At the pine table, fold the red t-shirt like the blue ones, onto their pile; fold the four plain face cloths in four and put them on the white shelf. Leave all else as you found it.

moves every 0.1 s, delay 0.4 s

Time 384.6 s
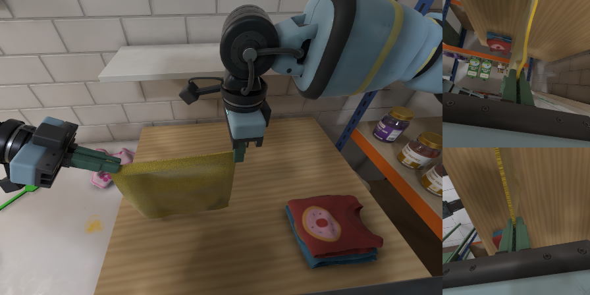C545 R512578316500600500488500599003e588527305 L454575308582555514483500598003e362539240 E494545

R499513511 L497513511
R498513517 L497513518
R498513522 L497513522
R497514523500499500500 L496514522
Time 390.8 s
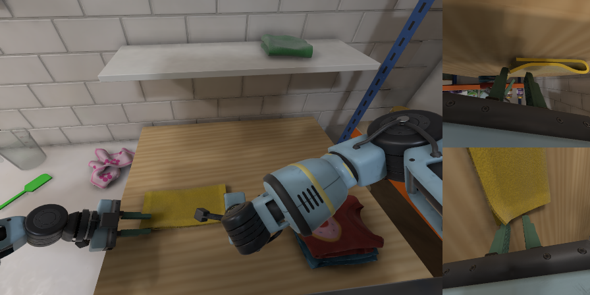C545 R511637319493581558490442581023e582561308 L454635308581553525483480597029e365568243 E494545

R500488490496503501500 L484484498
R499483495493505502503 L486483499
R498481498491507503500e505486500 L488483499
R498483497491507503503 L489484499
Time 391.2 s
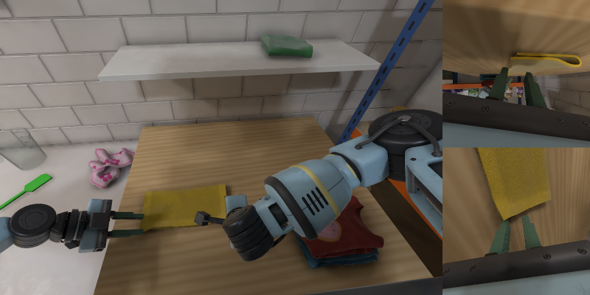C545 R511635315493581558490442581023e582561308 L449631306581554525483480597029e363565239 E494545

R497487498492508503500 L491486499500502501500
R497492499492509503500 L492489498499504503503
R495493501493511503500 L494491498499506504500
R494494502494513503505 L494492499500508505500
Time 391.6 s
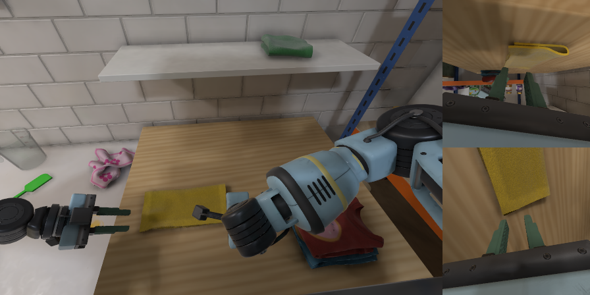C545 R511629312494586550497449586029e583557309 L443624306581554525483480597029e361561233 E494545

R492495503494514504500 L494492499500509505500
R490495505494514504504 L494491498499510506500e501492508
R488495507494515504500 L494491498499511506500
R486496509494516504503 L494491498500511506503
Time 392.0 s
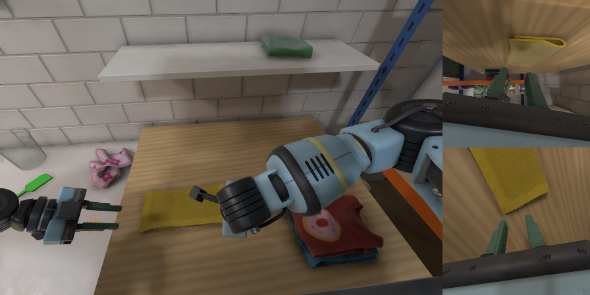C545 R509624312496591541512460591032e584556309 L439618305580557520489480597032e360558232 E494545

R485497510493516504500 L493492498500511507500
R484497509493516504503 L493491499499511507500
R484497509494516505500 L494492499499512507500
R483498509494517505504 L495492499499512507500
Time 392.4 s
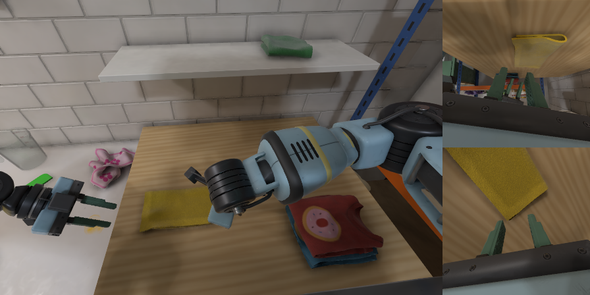C545 R506622313499594534531468590041e581557309 L437615304577563510503480598032e360556235 E494545

R484499508493517504500 L495492499500511507500
R484500506493516504503e487502501 L494494499500511507500
R486500505495516503500 L495495500499511506500
R487501505496517502503 L495495500499511506503
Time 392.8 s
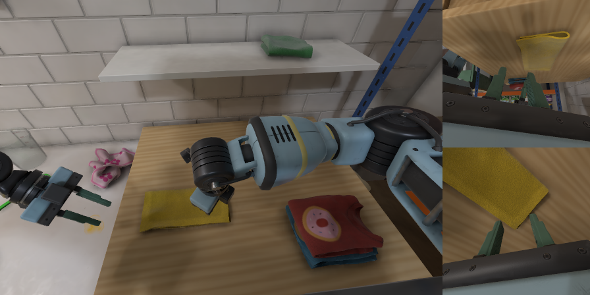C545 R498621318500597523556481580047e575559310 L434611303570571495524482595035e362554239 E494545

R487502504496517501500 L496495500500511506500
R488504503497516501500 L496497500500510506500
R488505502497515501500 L496497500499509506500
R488505502497514501504 L496497501499509506500
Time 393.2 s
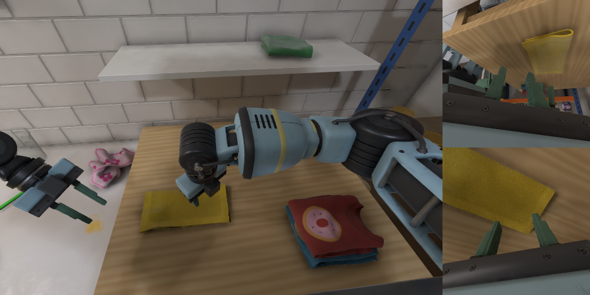C545 R492620321499599514576492565054e569561310 L432608303561577484541486590035e363552244 E494545

R489505502497513500500 L497498501500509505500
R490506502497513500500 L498499501500508505500e505493510
R490506502497512501500 L498499501500508505500
R490506501498511501505 L498499501499508505503
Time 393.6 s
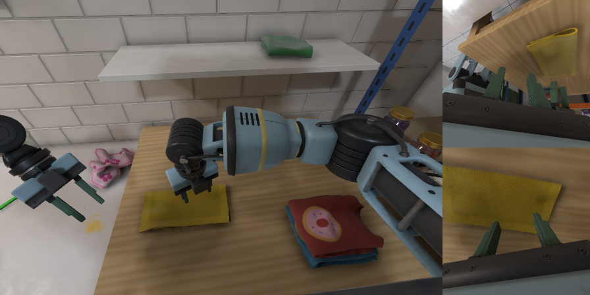C545 R486622322500600508590496544057e563563309 L430606303551582475556491582038e365551249 E494545

R491506501498511501500 L498500500499507504500
R491505501498510501500 L498500501500506504500
R494503501498506500500 L498500501500504503500
R498501500499502500500 L499500500
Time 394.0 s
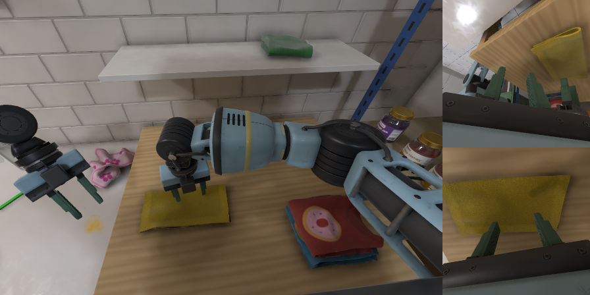C545 R482624323501600503597499526061e557565308 L429606303541586469566496575038e368549254 E494545

hold
hold
hold
hold
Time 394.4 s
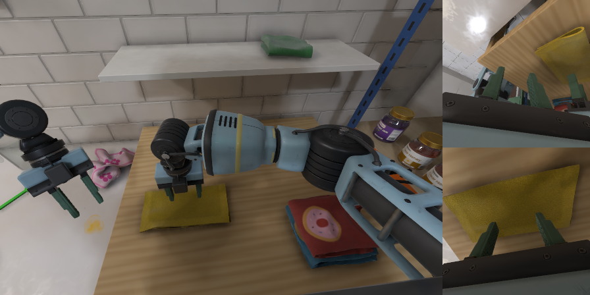C545 R478626323500600500599500512066e553567307 L428605304533588465573500568041e370548258 E494545

R499505499
R498509499500501500500
R497512499
R497513500501501500497
R498516499
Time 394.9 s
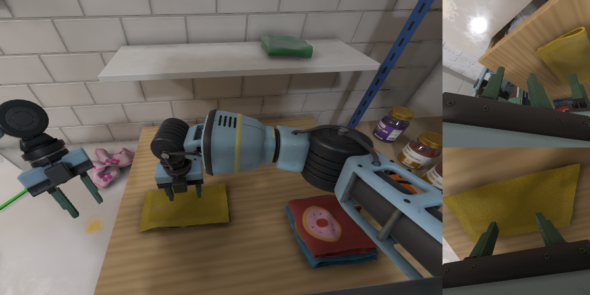C545 R478627323500600500599500512066e553567308 L428606304532588465573500568041e370548258 E494545

R499516499
R499515500
R499514500
R500513500
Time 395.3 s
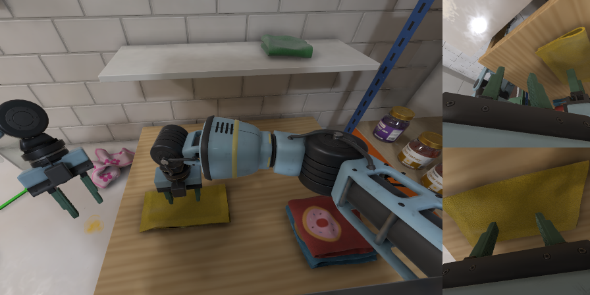C545 R477631323500600500599500511066e552570307 L428606304532588465573500568041e370548258 E494545

R500511500
R500506500
R500503500
hold
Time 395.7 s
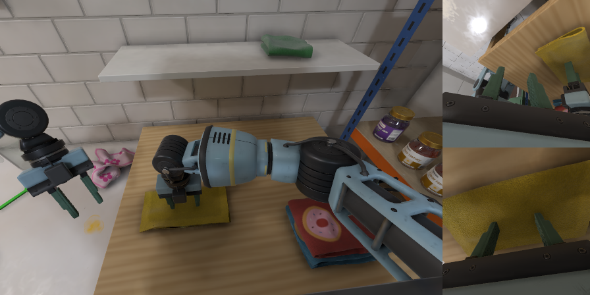C545 R477638323500600500599500511063e551573306 L428606304532588465573500568041e370548258 E494545

hold
R500503500499500500490
R500504500499500500490
R500504500500500500490
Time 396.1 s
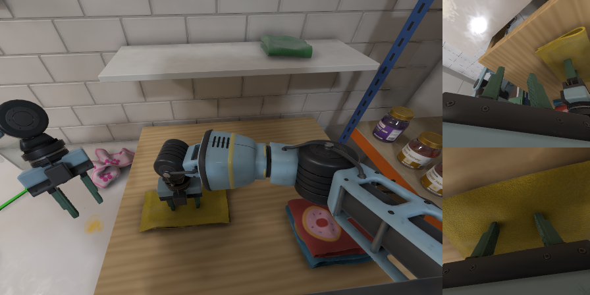C545 R477640323500600501599500511063e551574305 L428606304532588465573500568041e370548258 E494545

R501503500500500500490
hold
R501504500500501500497
hold
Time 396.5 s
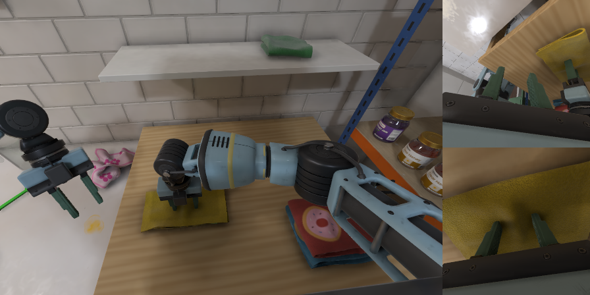C545 R477640323500600500599500511053e551574305 L428606304533588465573500568041e370548258 E494545

hold
R501503500500500500490
hold
hold
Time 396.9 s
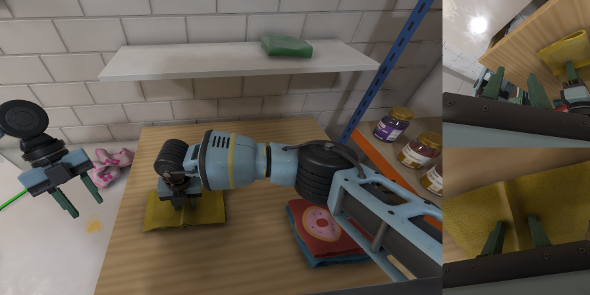C545 R477640323500600500599500511041e551574305 L428606304533588465573500568041e370548258 E494545

hold
R501503500499500500490
hold
R501504500500500499500
R500504500
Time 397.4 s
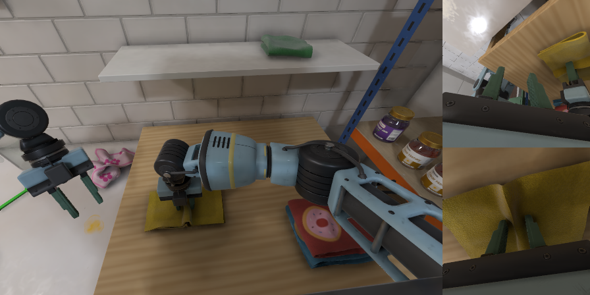C545 R477640323500600500599500510031e551574305 L428606304533588465573500568041e370548258 E494545

R500504500500500500490
R501504500500500500490
R501504500500500500496
hold
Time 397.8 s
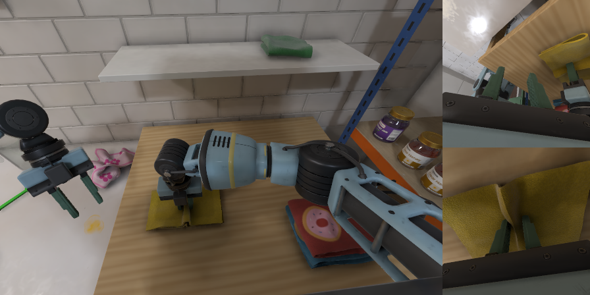C545 R477640323500600500599500510022e551574305 L428606304532588465573500568041e370548258 E494545

hold
hold
R501504500499500500494
R501504500499500500494
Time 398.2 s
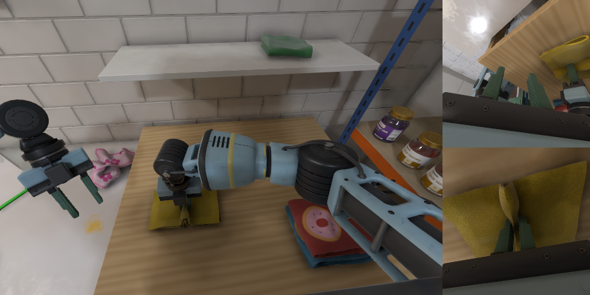C545 R476640323500600500599500511012e551574305 L428606304533588465573500568041e370548258 E494545

R501504500500500499495
R501504500500500499495
R501503500
hold
R501502500
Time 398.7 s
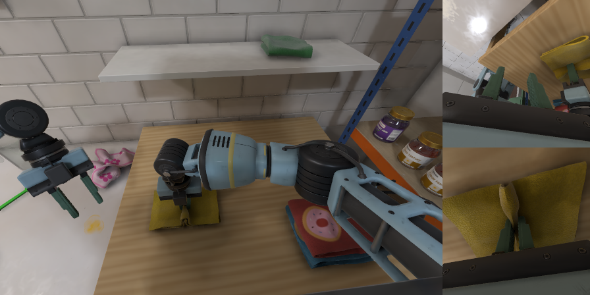C545 R476640323499600500599501511009e551574305 L428606304533588465573500568041e370548258 E494545

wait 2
R501497500
R501491500
R501486500
R501484500
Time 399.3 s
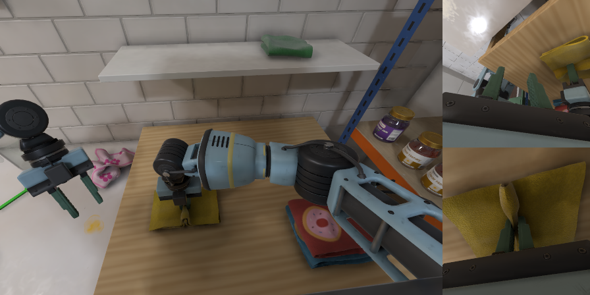C545 R476640323500600500599500511009e550574305 L428605304533588465573500568041e370548258 E494545

R500484500
R500484500
R500482500
R500481500
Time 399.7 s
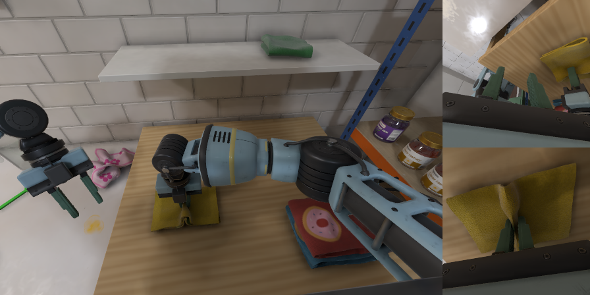C545 R477636323500600500599500511009e551572306 L428605304533588465573500568041e370548258 E494545

R500480500
R501479501
R501479501
R501478501
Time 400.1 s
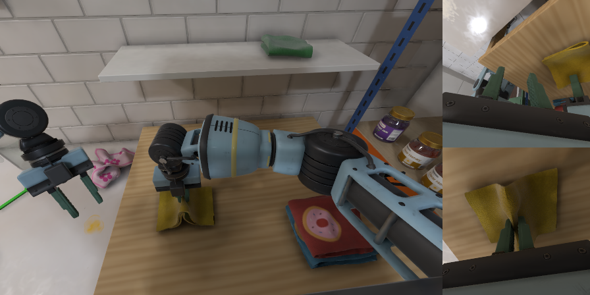C545 R477628323500600500599500511009e552569307 L428605304533588465573500568041e370548258 E494545

R501478501
R502479502
R502480503
R502481502
